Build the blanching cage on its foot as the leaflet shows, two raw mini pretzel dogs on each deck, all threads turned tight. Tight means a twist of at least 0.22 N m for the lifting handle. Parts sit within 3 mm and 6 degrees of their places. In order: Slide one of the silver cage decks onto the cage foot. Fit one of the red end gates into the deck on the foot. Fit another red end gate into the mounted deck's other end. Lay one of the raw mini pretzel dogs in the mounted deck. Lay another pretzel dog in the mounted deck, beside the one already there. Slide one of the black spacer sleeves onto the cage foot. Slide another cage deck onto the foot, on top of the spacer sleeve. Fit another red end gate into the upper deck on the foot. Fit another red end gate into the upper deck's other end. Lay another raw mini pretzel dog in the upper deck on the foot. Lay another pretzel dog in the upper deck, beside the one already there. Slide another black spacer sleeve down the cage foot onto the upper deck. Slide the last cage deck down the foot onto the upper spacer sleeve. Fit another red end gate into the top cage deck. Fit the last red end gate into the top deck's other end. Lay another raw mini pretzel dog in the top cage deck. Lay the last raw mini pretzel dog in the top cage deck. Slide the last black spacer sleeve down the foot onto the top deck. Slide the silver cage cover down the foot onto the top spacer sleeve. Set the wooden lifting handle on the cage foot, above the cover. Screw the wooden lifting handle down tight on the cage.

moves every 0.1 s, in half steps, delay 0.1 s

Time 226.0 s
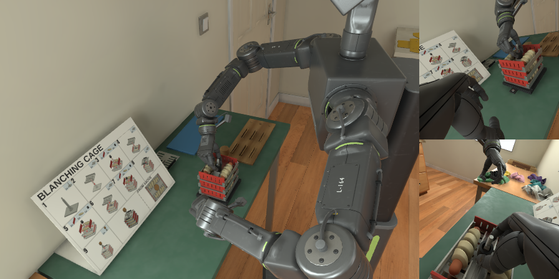C536 R498685465538590482457500410009t513525604i513556605m505537556r492535549l482534545e534621548 L493680407519593531560514421018t514482590i514439591m505464562r492466556l482467550e545615325

hold
Ri500496500
R502498501t500502500i500498500
R502496501t500499500i500500499
R502494501t500499500i500501500
R502482501t500498500i500502500
R499470504500502500500t500498500i500503500
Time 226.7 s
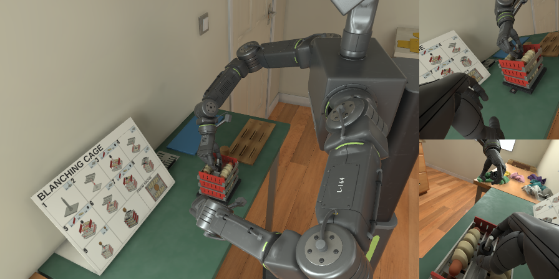C536 R498685465538591482457500410012t513523605i513558605m505537556r492535549l482534545e534621548 L493680407519593531560514421018t514482590i514439591m505464562r492466556l482467550e545615325

R484462512500512500500t500497500i500503500
R465462522500524500500t500495500i500502500m500499503r500499502l500499502
R447470533500538500500m500499504r500499504l500499503
R440482544499546502500i500501500m500500505l500499503
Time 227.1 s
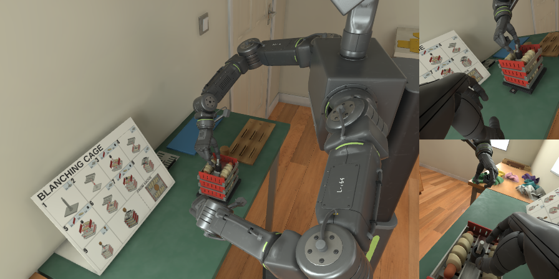C536 R495679466537591479450500413017t513519605i513560605m505537557r492534550l482534546e534618550 L493680407519593531560514421018t514482590i514439591m505464562r492466556l482467550e545615325

R438492549500550500500r500500504l501500503e513480519
R440500554497552501500t500499500m500500502r500500502l501499502e515482519
R445504560500552500500r500500502l500500501
R450508564499552502500m500500501l500500501
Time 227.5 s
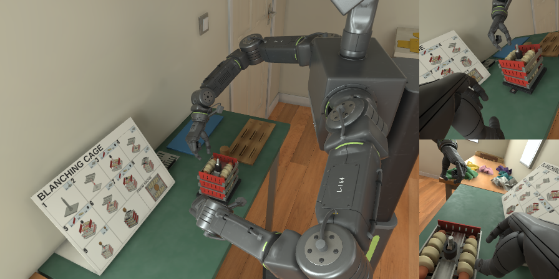C536 R484678474530590470429500430019t513518605i513561605m505537562r492534554l482533549e536615553 L493680407519593531560514421018t514482590i514439591m505464562r492466556l482467550e545615325

R458510566500546500500
R467510563499538502500
R479508546500526500500
hold
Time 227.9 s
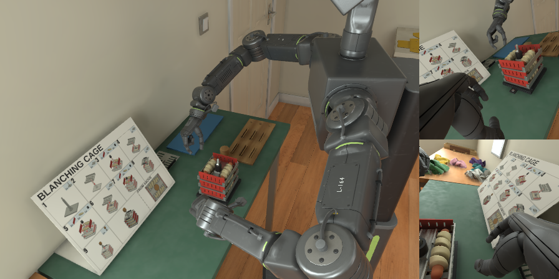C536 R477680483522590463414500449019t513517604i513561605m505537562r492534555l482533550e540613557 L493680407519593531560514421018t514482590i514439591m505464562r492466556l482467550e545615325

hold
hold
hold
hold
hold
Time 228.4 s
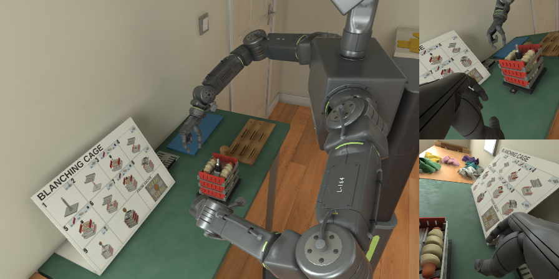C536 R476680485520590462412500452019t513517604i513561605m505537562r492534555l482533550e541613557 L493680407519593531560514421018t514482590i514439591m505464562r492466556l482467550e545615325

hold
R504500501
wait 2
Rt500499500i500502501
Rt500493501i499508502
Rt500484501i500518501
Rt500477499i500522498
Rt500479498i500518497
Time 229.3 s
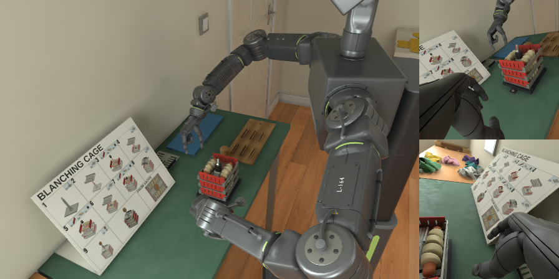C536 R476680485521590462412500452037t513507606i512575607m505537562r492534555l482533550e541613558 L493680407519593531560514421018t514482590i514439591m505464562r492466556l482467550e545615325

hold
Ri500504499
hold
hold
R479514525500518500500t500508500i500495501
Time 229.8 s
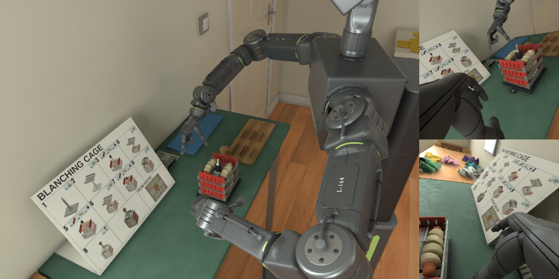C536 R476680485521590462412500452061t512490603i512589604m505537562r492534555l482533550e541613558 L493680407519593531560514421018t514482590i514439591m505464562r492466556l482467550e545615325

R457530549500536500500t500512497i500490499
R432546573500558500500t500515490i500489495
R421554582502572501500t500513487i500488488
R416556584501582503500t501511490i501489488
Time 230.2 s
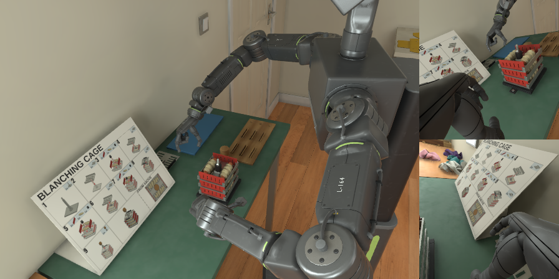C536 R469685492514590459405501470039t513505598i512576601m505537562r492534555l482533550e540613557 L493680407519593531560514421018t514482590i514439591m505464562r492466556l482467550e545615325

R414554584501584503500t501511495i501490492
R413552585501584503500t501507499i501494499
R413550585501582503500t500503499i500497499m500500499r500500499
R422546578501570503500t500499500i500498500m499500500r500499500
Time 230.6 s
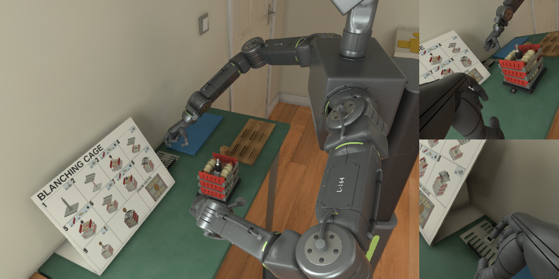C536 R455694505496591458401501513022t514516591i514565592m505537562r492534555l482533550e539619554 L493680407519593531560514421018t514482590i514439591m505464562r492466556l482467550e545615325

R434540567501558503500t500501500i500496500
R458526545501538503500i500497500m500500501r500500501
R477514524t499500500
Rt500503499i501496499m501500498r500501498l500500499
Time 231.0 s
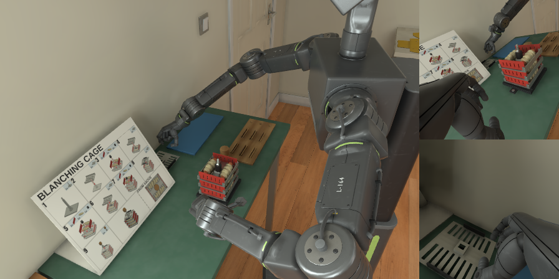C536 R445700515483591461409501541020t514517591i514561592m505537562r492534556l482533550e537628549 L493680407519593531560514421018t514482590i514439591m505464562r492466556l482467550e545615325

Rt500500499i500499500m500500499r499500500l501500500
Rt500503499i500497499m500500499r500500499l500500499
Rt500500501i499502500m500500501r500500501l500500501
Rt500500501
Ri500502501
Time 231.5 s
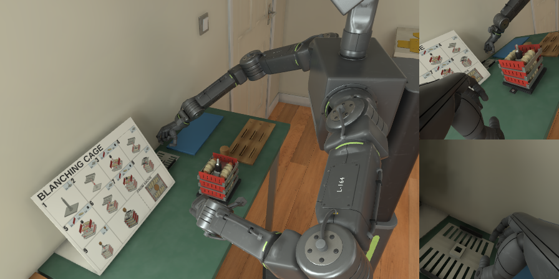C536 R444700516482591462410500544016t513519590i514559591m505537561r492534555l482533549e537629548 L493680407519593531560514421018t514482590i514439591m505464562r492466556l482467550e545615325

R495510484
R481532454e470520450
R473550434
R471558434
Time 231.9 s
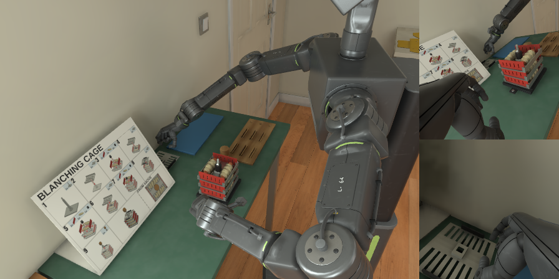C536 R443702514482591462410500543018t513518591i514561592m505537562r492534555l482533550e536630545 L493680407519593531560514421018t514482590i514439591m505464562r492466556l482467550e545615325

R479554449
R488548471
R495536488499500502500
hold
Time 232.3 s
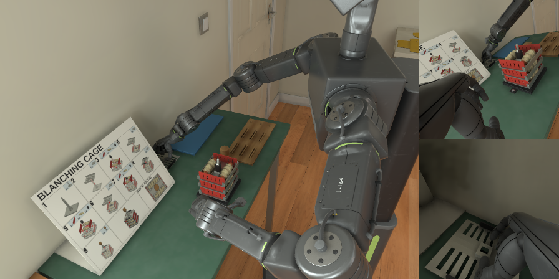C536 R438711505482591462410500543018t513518591i514561592m505537562r492534555l482533550e531635534 L493680407519593531560514421018t514482590i514439591m505464562r492466556l482467550e545615325

hold
R504502501
hold
hold
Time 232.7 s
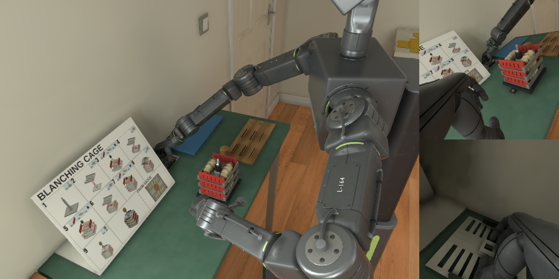C536 R438713504482590462410500543018t514518591i514561592m505537562r492534555l482533550e530637532 L493680407519593531560514421018t514482590i514439591m505464562r492466556l482467550e545615325

Ri499500500
Rt501505500i500495500
hold
Ri501495500
Ri501495500
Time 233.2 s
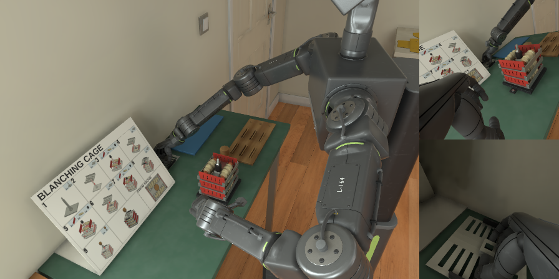C536 R438713504482590462410500543012t515522590i514556591m505537562r492534555l482533550e530637532 L493680407519593531560514421018t514482590i514439591m505464562r492466556l482467550e545615325

Ri501495500
Rt499499500i500499500
Rt499502498i500497498m500500499r500500498l500500498
Rt500506498i501494497m500500497l501500498
R506492500t500507498i501493497r500500497
R511474499i501493498m500500497l501500498
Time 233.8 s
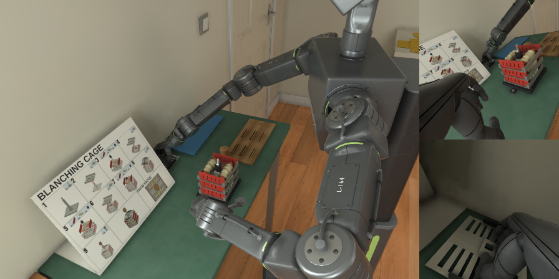C536 R438713504482590462410500543010t515523590i515554591m505537561r492534554l482533549e530637532 L493680407519593531560514421018t514482590i514439591m505464562r492466556l482467550e545615325

R527456496t500505499m500500497r500500498
R552436489t500502499i500496499r500500498l500500498
R577424483t500503499i501496498m500500497r500500498l500500498e548470587
R595416478t500504498i501495497r500500498
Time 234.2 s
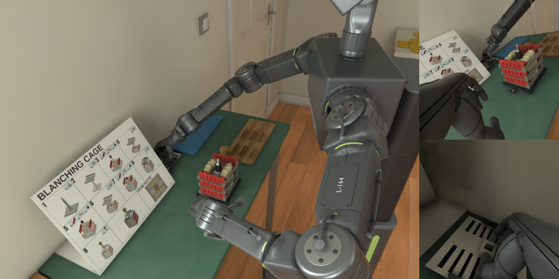C536 R441709504482591462410500543010t515523590i515554592m505537557r492534552l483533547e533636537 L493680407519593531560514421018t514482590i514439591m505464562r492466556l482467550e545615325

R607412476t500505498i501494497m500500498r500500498l500501498
R612414473t500506498i501493497m500500498r500500498
R614416472t501506497i502492496r500501498l500501498
R615420470t501507497i502491496m500501498e551468557
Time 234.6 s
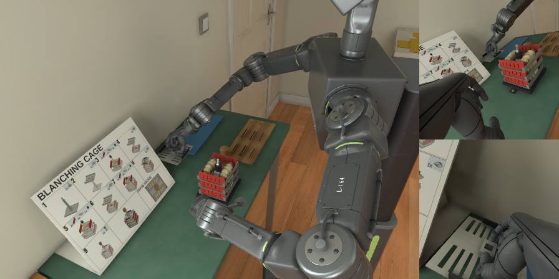C536 R456696500481591462410499544009t514523590i515554592m505537554r492534549l482534544e542631551 L493680407519593531560514421018t514482590i514439591m505464562r492466556l482467550e545615325

R617424471l500501499
R619428469r500501499
R624434469
R626438467
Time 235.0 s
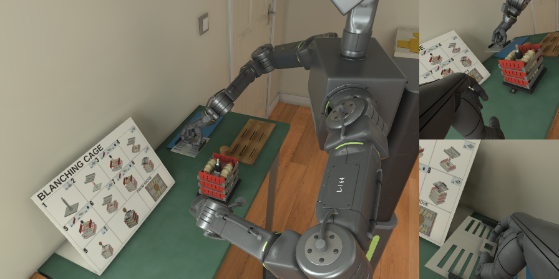C536 R474684496481590462410499544010t515524590i515554592m505538553r492535548l482535543e550627559 L493680407519593531560514421018t514482590i514439591m505464562r492466556l482467550e545615325

R628448468e540488526
R629458466e532490519
R622472466
R609486468
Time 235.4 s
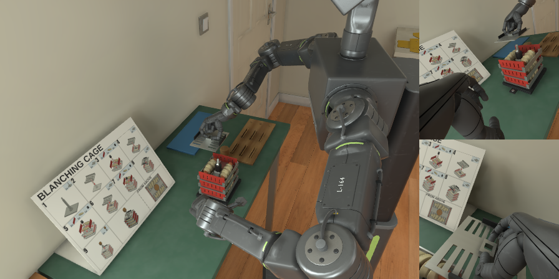C536 R493675490481590462410499544010t515524590i515554592m505538553r492535547l482535543e557625564 L493680407519593531560514421018t514482590i514439591m505464562r492466556l482467550e545615325

R581496476
R551500485
hold
hold
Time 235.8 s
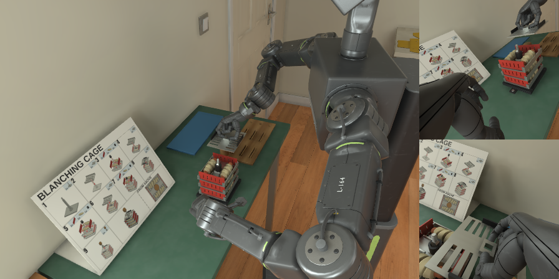C536 R507673486481590462410500543010t515524590i515554592m505538553r492535547l482535543e560627565 L493680407519593531560514421018t514482590i514439591m505464562r492466556l482467550e545615325

hold
hold
R492500479
R482502452e426498463
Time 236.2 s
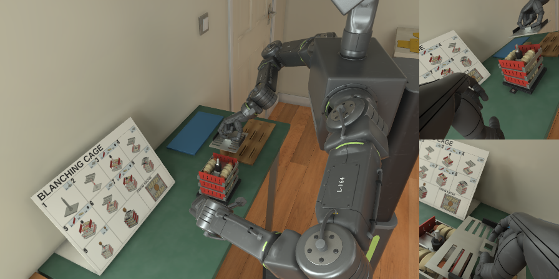C536 R508673486482590462410500543010t515524590i515554592m505538553r492535547l482535543e560627565 L493680407519593531560514421018t514482590i514439591m505464562r492466556l482467550e545615325

R472504430e366450440
R463504419500502500500e326398414
R456504414503502499500e323378390
R458504423504504499500e357398389
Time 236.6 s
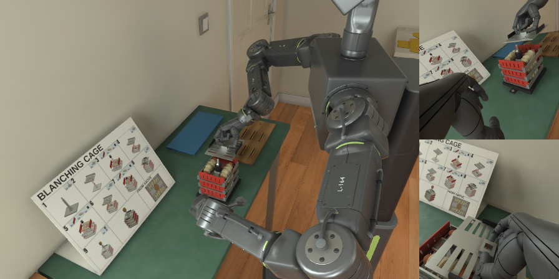C536 R504674475481590460410501543010t515524590i515554592m505538553r492535547l482535543e544623557 L493680407519593531560514421018t514482590i514439591m505464562r492466556l482467550e545615325

R465504434e400434400
R479508455e443468431
R491514476
R499516491
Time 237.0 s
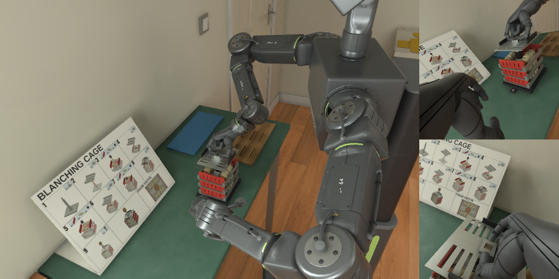C536 R498676465481591463411500545010t515524590i515554592m505538553r492535547l482535543e525610542 L493680407519593531560514421018t514482590i514439591m505464562r492466556l482467550e545615325

R501518498
R502512501
hold
R504502501
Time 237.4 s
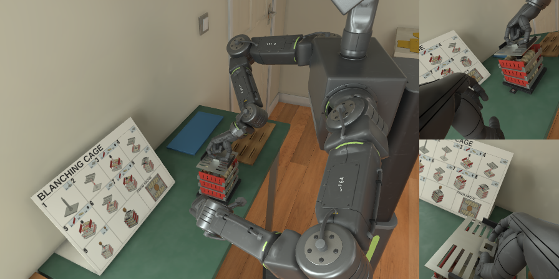C536 R497678464481591463411500545010t515524590i515554592m505538553r492535547l482535543e524611539 L493680407519593531560514421018t514482590i514439591m505464562r492466556l482467550e545615325

hold
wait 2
R501512503500502500500
R502526501500506500500e495516488
R502530501500508500500e491512482
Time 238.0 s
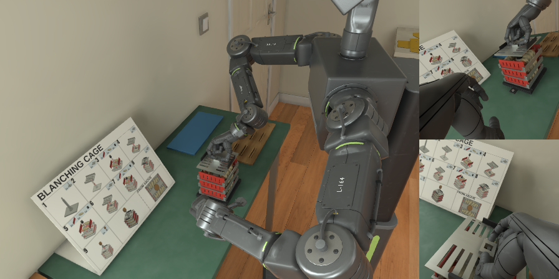C536 R498679464481591463411500545010t515524590i515554592m505538553r492535547l482535543e524612539 L493680407519593531560514421018t514482590i514439591m505464562r492466556l482467550e545615325

R502524501500508500500e485496476
R504516501500508500500e482484477
R504508501500506500500e483480475
R502506501500506500500e483478475
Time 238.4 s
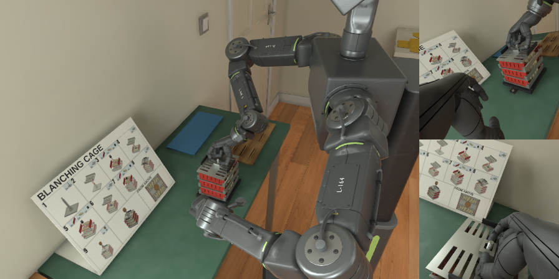C536 R498683464480591463413500549010t515524590i515554592m505538553r492535547l482535543e522612536 L493680407519593531560514421018t514482590i514439591m505464562r492466556l482467550e545615325

R502504501500506500500e485480476
Re487480481
hold
hold
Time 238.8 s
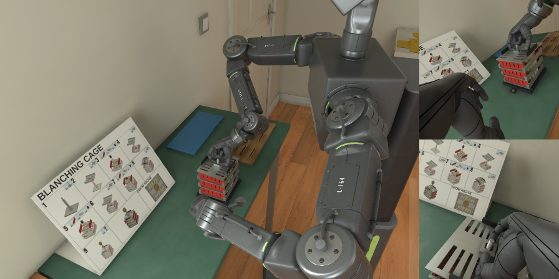C536 R498684464478591464414500551010t515524590i515554592m505538553r492535547l482535543e520609533 L493680407519593531560514421018t514482590i514439591m505464562r492466556l482467550e545615325

hold
hold
Rt502507498r499501500 Lt500500501i500499502m500500501
Lt500504507i500493509m500499510r500501504l501500501
Lt501514513i501483513m499490527r499499521l501502512
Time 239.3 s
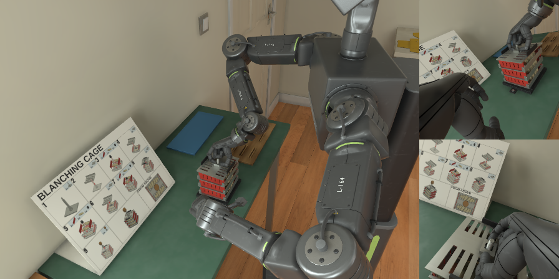C536 R498684464478591464414500552010t515524590i515554592m505538553r492536547l482535543e520608532 L493680407519593531560514421018t514482590i514439592m505464562r492466556l482467550e545615325

Lt501523512i503478510m498466539r497477542l499492532
Lt501523506i504482504m499450531r497453541l494465538
Lt498514500m500464515r499452524l493448523
Lt498506499i502496499m500480501r500466504l495458505
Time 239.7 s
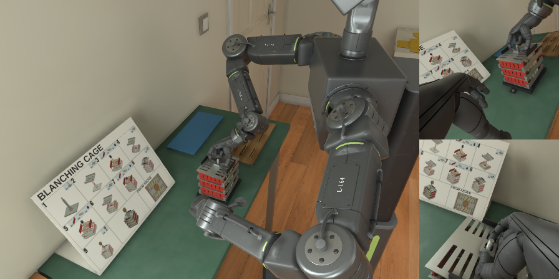C536 R498684464478591464414500552010t515524590i516554592m505538553r491536547l482535543e520608532 L493680407519593531560514421067t515504605i516415605m503434604r489446598l481459583e545615325

Lm500491499r501484498l499478496
Lr500492498l501492497
Rt501504499i500495498 Li500497499m500496500l500495497
R502500501t500499500i500499500
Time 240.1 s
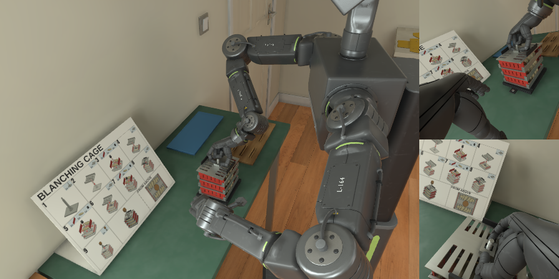C536 R498684464478591464414500552010t515524590i516554592m505538553r491536547l482535543e520608532 L493680407519593531560514421081t513510603i518414605m504412605r490411602l476415588e545615325

Ri500501500
R502498501t500498500i500502500
R502492501t500498500i500503500
R502482501t500497500i500503500e497482497
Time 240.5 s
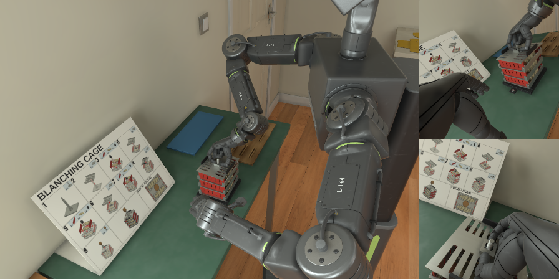C536 R498684464479591464414500552012t515522590i515555592m505538553r491536547l482535543e520608532 L493680407519593531560514421081t513510603i518412605m504410605r489410602l477415587e545615325

R503466505t499496500i499505500m500499504r500498502l500500501e498466506
R504452514m500498506r500498503l500498505e503454511
R504450539502496501500t499499500m500498506r500499506l500499503e519450544
R504460577503490503500m500500505e553460591
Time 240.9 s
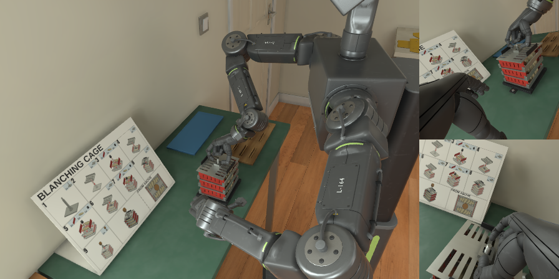C536 R498680464479591464414500552018t515518590i514560592m505537556r491534549l482534545e519604533 L493680407519593531560514421081t513510603i518412605m504410605r489410602l477415587e545615325

R506478611503480503500m500501504r500500504l501499502e594488631
R510496631505474504500l501499503e630510656
R516510640507470504500e663530658
R520516641508466507500r500500501e685534642
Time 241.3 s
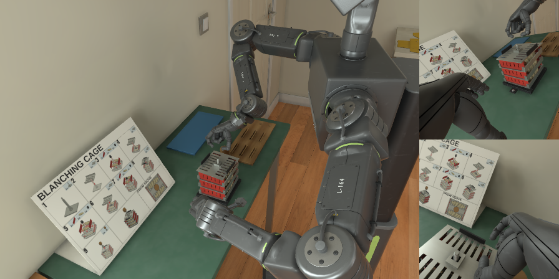C536 R498675478480591464411498545018t514518590i514561592m505537562r491534554l482533548e531600550 L493680407519593531560514421081t513510603i518412605m504410605r489410602l477415587e545615325

R524520640508464507500l500500501e699530619
R528520641508464509500e704524591
R534516641508464509500e695508565
R538514641508464509500e678498541
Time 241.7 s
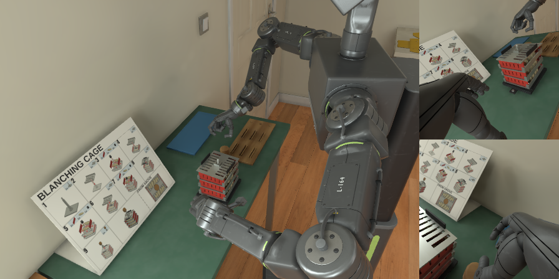C536 R501678500485592464404494527018t514518590i514561592m505537562r491534555l482533550e560605570 L493680407519593531560514421081t513510603i518412605m504410605r489410602l477415587e545615325

R541510639508464509500
R542506636506466508500
R537502626504470508500
R527500605502478507500
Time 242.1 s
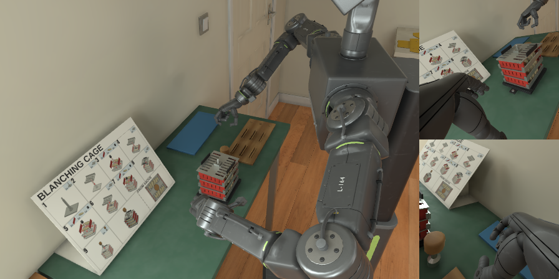C536 R507681522488593466401490507018t514518590i514561592m505537562r491534555l482533550e586604575 L493680407519593531560514421081t513510603i518412605m504410605r489410602l477415587e545615325

R515498583502484507500
R506498552
hold
hold
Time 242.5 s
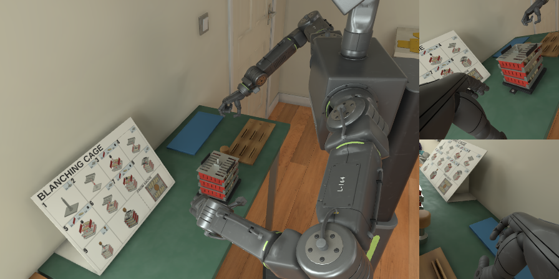C536 R510681536489593465401487497018t514518590i514561592m505537562r491534555l482533550e597603575 L493680407519593531560514421081t513510603i518412605m504410605r489410602l477415587e545615325

hold
R504498499
hold
hold
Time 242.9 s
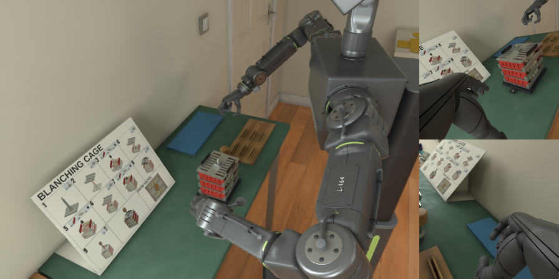C536 R510681538488593466401486496018t514518590i514561592m505537562r491534555l482533550e597603575 L493680407519593531560514421081t513510603i518412605m504410605r489410602l477415587e545615325

hold
hold
hold
R501498498
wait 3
L505492535497504501500t500497501i500504501m500504500r500505500l500504502
L508484572497510503500t500491501i500509501m500510500r500511500l500509504
L510474606494518506500t500489501i500511500m500512500r500513500l500512504
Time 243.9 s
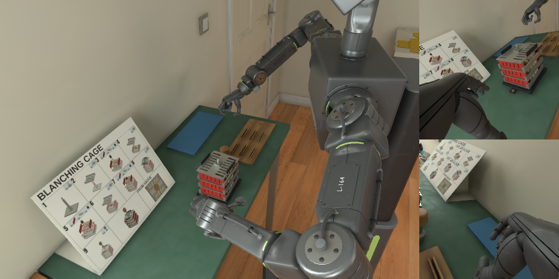C536 R510680538489593466401486496018t514518590i514561592m505537562r491534555l482533550e597603575 L493680408519593531560514421081t513510604i518413605m504411605r489411602l477416588e544615325

L508466625491524510500t500488500i500508499m500512500r500513500l500505502
L509462633488528511500t500489500i500508499m500511500r500506500l500503500
L509462635487532513500t500497500i500501500m500502500r500504500l500499499
L508464637487534515500t500491500i500505500m500503500r500503500l500501499e400526594
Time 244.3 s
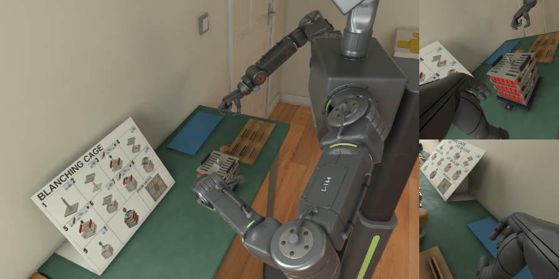C536 R510680538489593466401486496018t514518590i514561592m505537562r491534555l482533550e597603575 L494676425519595524550512414057t513495605i518426605m504426605r489427602l477427592e534620332

L508466637486536517500t500499500i500501500m500501500e398518606
L508470637486536517500t500494500i500504500m500503500
L509476640488538517500t500501500i500501500
L509484640488536517500i500501500
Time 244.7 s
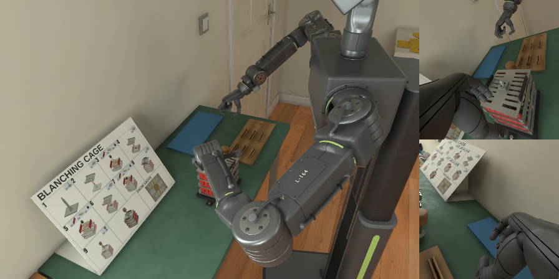C536 R510681538489593466401486496018t514518590i514561592m505537562r491534555l482533550e597603575 L495671447516598514532508406049t513491605i518429605m504429605r490429602l477429591e518624348

L509490640490536518500
L509500640490534518500
L510510638492534518500
L512522632493532517500e470502646
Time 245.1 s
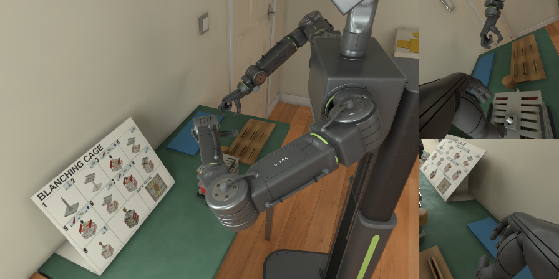C536 R510681538489593466401486496018t514518590i514561592m505537562r491534555l482533550e597603575 L496670469509599505512504401048t513491605i518430605m504430605r490430602l477429591e506626370

L514532626495528515500e483504637
L515538608
L515538585500510506500
L512528552
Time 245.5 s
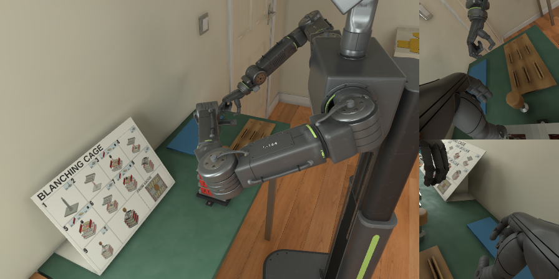C536 R510681538489593465401486496018t514518590i514561592m505537562r491534555l482533550e597602575 L497674489502600500496500400049t513491605i518430605m504430605r490430602l477428591e502626392

L507516525
hold
hold
R501500496
